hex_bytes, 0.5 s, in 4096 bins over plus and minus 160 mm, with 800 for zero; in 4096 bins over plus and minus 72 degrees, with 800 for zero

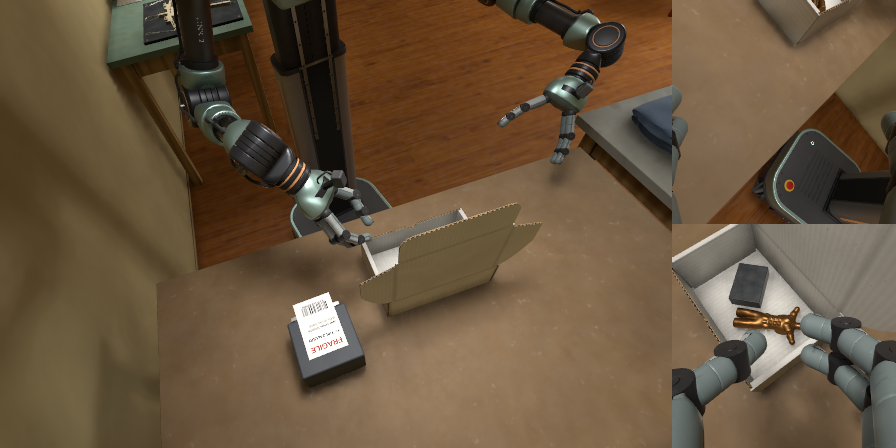R -10 567 387, 67 71 -21, -29 0 -96, 22, tips 0 -20 146, 12 19 146, -12 19 147. L 383 626 644, -61 59 -52, -79 -41 46, 126, tips 0 75 145, 12 -74 147, -12 -74 147. Base. Camera 763, -9 81 57, 99 10 0

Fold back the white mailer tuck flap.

7FC7F97F4800800800D2F8008008008008008008008008007FF80D7FD80080080000080080080080080080080080080094383F762
